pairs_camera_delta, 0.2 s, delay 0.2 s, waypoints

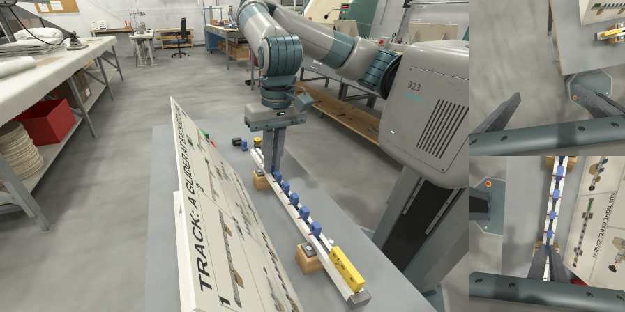R 94 25 566, 3 83 55, -96 18 -22, 11. L 360 155 66, 3 83 55, -23 -53 82, 128. Base. Camera 416, -3 -83 -55

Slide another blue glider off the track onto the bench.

R: position x=-10 y=-11 z=+17 rotation rx=+0.2 ry=+0.2 rz=-0.1 grip=-11 | L: position x=+0 y=+0 z=+0 rotation rx=-0.1 ry=+0.0 rz=+0.0 | base forward=+0 left=+0 turn_left=+0.0
